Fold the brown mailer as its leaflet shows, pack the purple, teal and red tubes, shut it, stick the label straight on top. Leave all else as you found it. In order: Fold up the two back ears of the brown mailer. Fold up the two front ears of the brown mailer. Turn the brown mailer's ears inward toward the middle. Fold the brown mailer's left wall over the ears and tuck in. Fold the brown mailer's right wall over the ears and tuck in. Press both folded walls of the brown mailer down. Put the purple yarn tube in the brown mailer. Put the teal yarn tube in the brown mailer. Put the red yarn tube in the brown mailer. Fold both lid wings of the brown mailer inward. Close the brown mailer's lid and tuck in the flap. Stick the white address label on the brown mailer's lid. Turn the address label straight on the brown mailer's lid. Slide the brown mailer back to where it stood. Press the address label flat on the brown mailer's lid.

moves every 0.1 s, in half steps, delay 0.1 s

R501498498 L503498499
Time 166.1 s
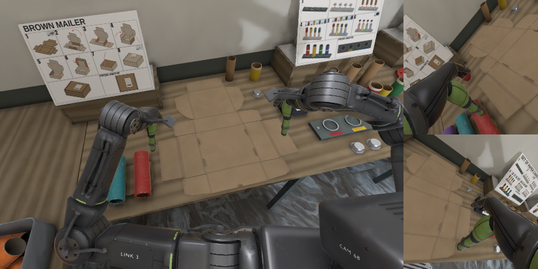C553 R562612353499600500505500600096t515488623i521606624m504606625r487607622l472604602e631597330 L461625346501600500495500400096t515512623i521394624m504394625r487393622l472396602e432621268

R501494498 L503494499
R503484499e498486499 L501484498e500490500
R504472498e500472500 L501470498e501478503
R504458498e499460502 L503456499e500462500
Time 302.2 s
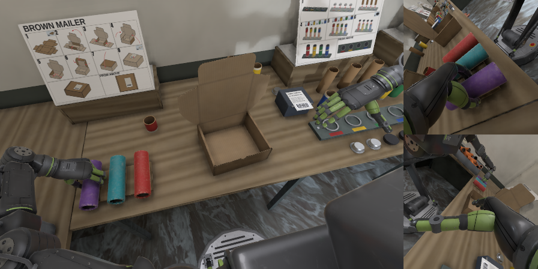C553 R608617352480598493407479469096t606484570i522613621m504617623r487615619l470608600e672589302 L400660316500600500403500477051t515487624i524421625m506421625r490460566l479461559e419599256

Lt501479497i499510499m500510498l501500497
Li499510499r500500497
L501484498t501479497i499512499m500511498r500500497l501499497
L501458498i499512498
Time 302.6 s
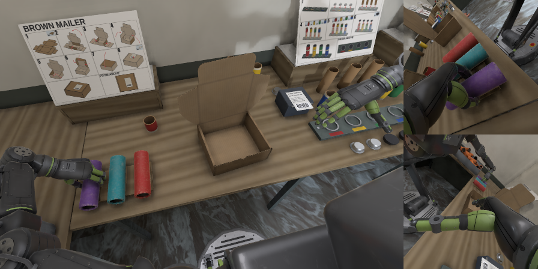C553 R607617352480598493407479469096t606484570i522613621m504617623r487615619l470608600e672589302 L400659316500600500403500477049t515486624i524422626m507422625r490460562l479461556e419599256

L501428498i499511498r500500497l500500498
L504404498t502478496m499510498r500499497l500500498
L522402503
L552418513500498500500
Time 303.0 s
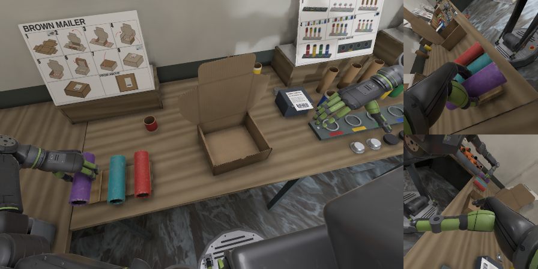C553 R607616352480598493407479469096t606484570i522613621m504617623r487615619l470608600e672589302 L401641317500600500403500477049t515486624i524423625m506422625r490459559l479460553e418593253

L579446521r500499498l500499498
L597474528498498499500e497490483
L604490531498496499500
L606496532501496498500r499499499l500499499
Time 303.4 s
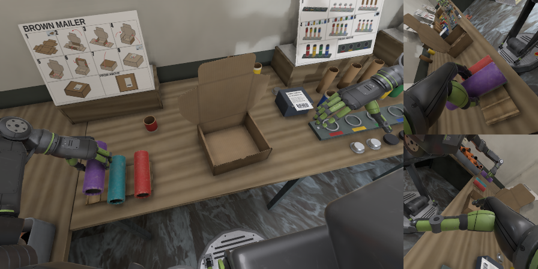C553 R608617352480598493407479469096t606484570i522613621m504617623r487615619l470608600e672590303 L424634323499600500403499474049t515486624i524422625m506422625r490459557l478459551e417591249

L607498530501496498500
L607498530501496498500
L606496532501496498500
L604496531501496498500
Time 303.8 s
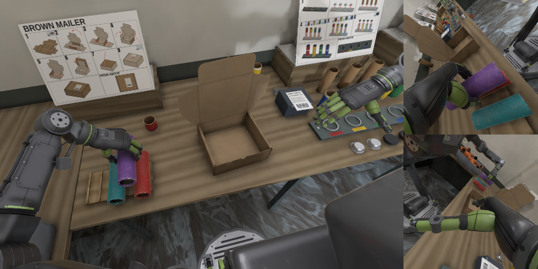C553 R608617352480598493407479469096t606484570i522613621m504617623r487615619l470608600e672590303 L447634330499600500404499471049t515486624i524422625m506422625r490458556l478458551e417593252

L604496531e508508539
L604496531500496500500e511506545
L604496531501496498500e513506549
L604498531
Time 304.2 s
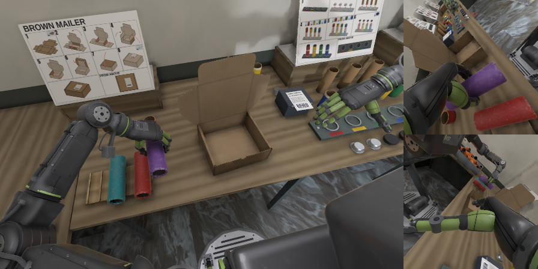C553 R608617353480598493407479469096t606484570i522613621m504617623r487615619l470608600e672589302 L467633337500600500405500469049t515486624i524422625m506422625r490458556l478458551e420595262

L603498532502498497500
L602498534502498494500
L601498533503500492500
L599498535506500492500e535510564
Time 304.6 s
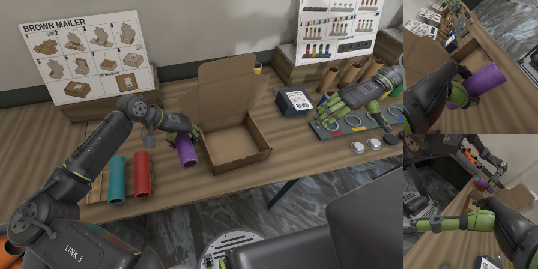C553 R608617353480598493407479469096t606484570i522613621m504617623r487615619l470608600e672590302 L490633344503600501405503469049t515486624i524422625m506422625r490458556l478458551e426598276

L601498536506500492500e539506564
L601498536503500492500
L599500535503500492500
L599500535504500491500
